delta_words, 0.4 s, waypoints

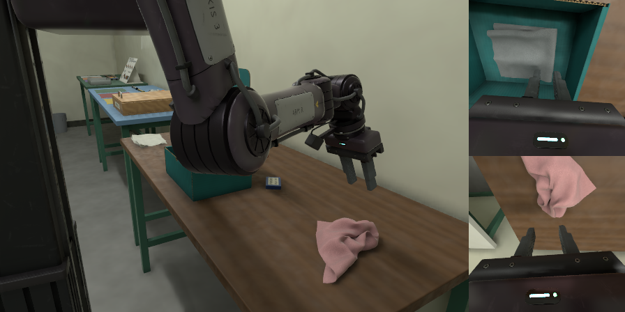R 277 281 640, 35 93 8, -48 10 87, 42. L -124 326 1083, 1 100 1, -48 0 88, 22. Base. Camera 446, 0 33 94, 100 0 0

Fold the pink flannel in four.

R left 6 up 14 near 3 cw 1 L right 17 up 46 near 36 tipaway 1 tipright 1 open 5
